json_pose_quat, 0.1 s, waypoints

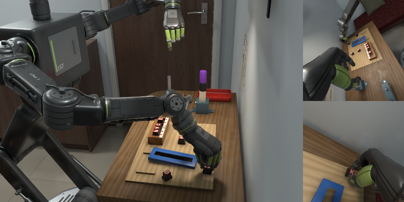R 662 -148 35, 1 0 -100, 100 -4 1, 4, tips 15 33 124, 16 61 125, 7 44 69, -10 40 61, -21 40 55. L 426 217 283, 0 1 -100, -34 94 1, 20, tips 15 -22 124, 15 -71 125, 7 -43 74, -10 -40 66, -21 -39 60. Base. Camera 807 -883 625, -35 82 -44, 93 37 -5
{"right": {"position": [0.662, -0.148, 0.035], "rotation": [0.003, 0.720, 0.694, 0.002], "gripper": 0.004, "thumb": [0.015, 0.033, 0.124], "index": [0.016, 0.061, 0.125], "middle": [0.007, 0.044, 0.069], "ring": [-0.010, 0.040, 0.061], "little": [-0.021, 0.040, 0.055]}, "left": {"position": [0.426, 0.217, 0.283], "rotation": [0.001, 0.174, -0.985, -0.005], "gripper": 0.020, "thumb": [0.015, -0.022, 0.124], "index": [0.015, -0.071, 0.125], "middle": [0.007, -0.043, 0.074], "ring": [-0.010, -0.040, 0.066], "little": [-0.021, -0.039, 0.060]}, "base": [0.000, 0.000, 0.000]}

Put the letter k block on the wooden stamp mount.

{"right": {"position": [0.649, -0.138, 0.057], "rotation": [0.003, 0.779, 0.627, 0.004], "gripper": 0.000, "thumb": [0.018, 0.061, 0.113], "index": [0.020, 0.034, 0.113], "middle": [0.007, 0.044, 0.065], "ring": [-0.010, 0.041, 0.058], "little": [-0.021, 0.041, 0.052]}, "left": {"gripper": 0.019, "thumb": [0.015, -0.021, 0.124], "little": [-0.022, -0.039, 0.059]}, "base": [-0.001, 0.000, 0.000]}
